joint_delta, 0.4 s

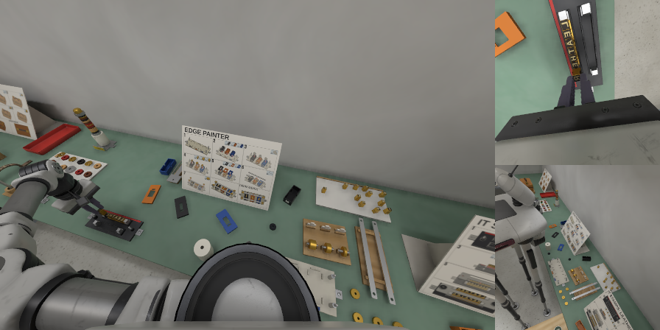R joints -91 93 107 59 78 77 -40, 542 585 81, 0 -1 -100, -96 27 0, 12. Torso joints 667. Base. Head 0 49. Camera 248 0 676, 66 0 -75, 0 -100 0

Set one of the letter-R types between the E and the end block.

R500499502503503496497488 B500500500 E500500
